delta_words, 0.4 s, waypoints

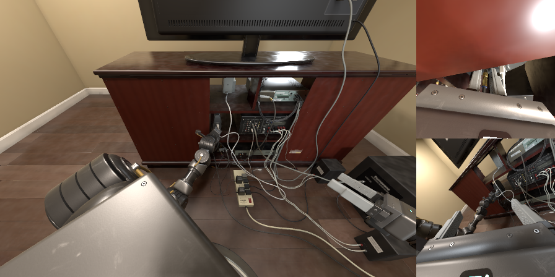R 345 324 198, -51 7 85, 79 43 44, 110. L 51 555 711, 26 25 93, 58 -81 5, 18. Head 45 41. Camera 812, 0 66 75, 100 0 0

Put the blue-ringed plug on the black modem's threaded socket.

R right 0 L right 1 down 7 away 1 tipaway 5 tipright 46 E501500
